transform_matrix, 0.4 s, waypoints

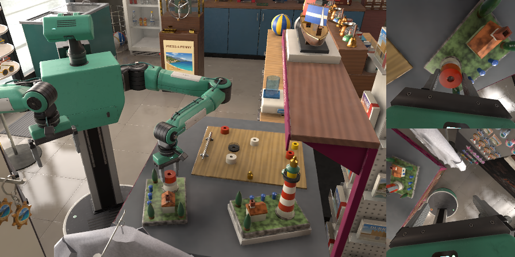R 564 -150 342, 0 1 -100, 19 -98 -1, 110. L 523 225 89, 1 0 -100, 20 -98 0, 54. Base. Camera 1501 -85 954, -78 33 -53, 41 91 -2
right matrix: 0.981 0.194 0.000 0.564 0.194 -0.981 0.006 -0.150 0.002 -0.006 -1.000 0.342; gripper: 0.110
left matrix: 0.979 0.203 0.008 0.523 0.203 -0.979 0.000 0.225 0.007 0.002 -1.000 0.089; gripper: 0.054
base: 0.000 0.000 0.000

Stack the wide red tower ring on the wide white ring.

right matrix: 0.983 0.182 0.001 0.565 0.182 -0.983 0.007 -0.150 0.002 -0.006 -1.000 0.341
left matrix: 0.980 0.199 0.000 0.523 0.199 -0.980 0.000 0.225 0.000 0.000 -1.000 0.073; gripper: 0.044
base: 0.000 0.000 -0.001
